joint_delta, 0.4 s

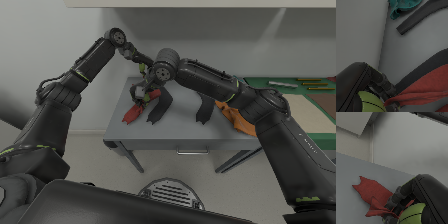R joints 83 2 -72 94 73 -72 17, 399 173 847, 0 0 -100, 30 95 0, 1, tips 16 42 122, 21 58 125, 4 58 124, -12 55 122, -27 57 110. L joints 77 38 -55 71 88 -78 -27, 603 209 845, 0 0 -100, -58 81 0, 1, tips 16 -43 121, 21 -59 125, 4 -61 124, -12 -57 122, -28 -59 109. Torso joints 228. Base. Head 10 50. Camera 98 15 1192, 63 11 -77, 17 -98 0

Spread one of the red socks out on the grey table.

R509458463460492537512499t501510496i499491497m500498499r500500500l500501500 L475537513507512503470499t500493497i500507498m500502499r500500500l500500500 T501 B500500500
